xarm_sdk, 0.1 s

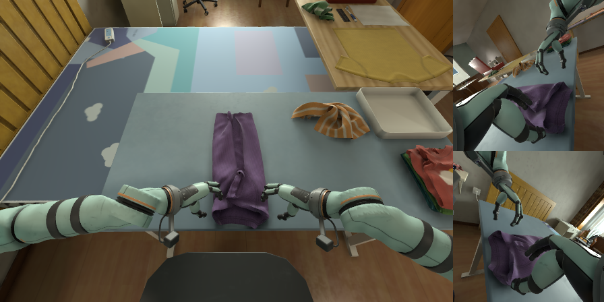R 294 -120 852, -7 34 -94, 75 63 18, 46, tips 12 10 104, 18 68 105, 4 69 105. L 299 40 852, -7 -34 -94, -74 65 -18, 45, tips 13 -10 104, 18 -68 105, 3 -69 105. Base. Head 0 50. Camera 124 0 1371, 55 0 -83, 0 -100 0
right.set_servo_cartesian([293.8, -119.9, 852.3, 169.3, -17.5, 133.2])
right.set_gripper_position(483)
right.move_thumb(12.4, 9.9, 104.4)
right.move_index(17.6, 68.0, 105.0)
right.move_middle(3.5, 68.5, 105.1)
left.set_servo_cartesian([298.9, 40.1, 852.4, -169.2, -17.2, -134.5])
left.set_gripper_position(479)
left.move_thumb(12.6, -10.5, 104.4)
left.move_index(17.7, -68.1, 105.4)
left.move_middle(3.4, -68.9, 105.2)
base.move(0.0, 0.0, 0.0)
head.move(0.1, 50.1)

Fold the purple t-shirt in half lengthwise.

right.set_servo_cartesian([293.7, -119.1, 850.0, 169.3, -17.5, 133.2])
right.set_gripper_position(487)
right.move_thumb(12.6, 9.6, 104.3)
right.move_index(17.6, 68.2, 105.0)
right.move_middle(3.6, 68.6, 105.0)
left.set_servo_cartesian([298.8, 39.9, 850.1, -169.1, -17.2, -134.6])
left.set_gripper_position(481)
left.move_thumb(12.7, -9.9, 104.4)
left.move_index(17.7, -68.4, 105.4)
left.move_middle(3.4, -69.0, 105.1)
base.move(0.0, 0.1, 0.0)
head.move(0.2, 49.9)
